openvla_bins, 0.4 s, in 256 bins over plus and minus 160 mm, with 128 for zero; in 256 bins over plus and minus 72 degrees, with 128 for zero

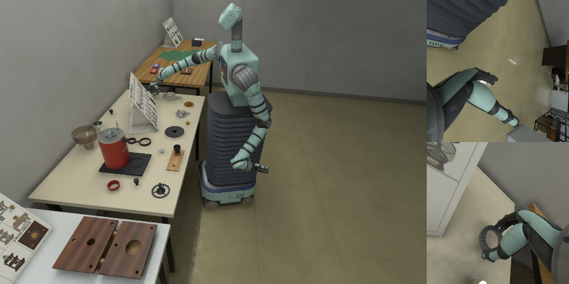R -493 -413 1891, -5 78 62, -96 -22 20, 51, tips 12 5 104, 18 68 105, 3 68 105. L 333 170 1399, 96 16 -23, -18 -31 -93, 81, tips 13 10 103, 18 -89 104, 3 -90 105. Base. Camera 1633, 5 -78 -62

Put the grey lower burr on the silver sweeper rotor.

141 99 59 129 115 118 113 128 128 128 128 128 128 128 128 128 128 128 128 128 128 128 255 128 128 128 128 128 128 128 128 128 128 128 128
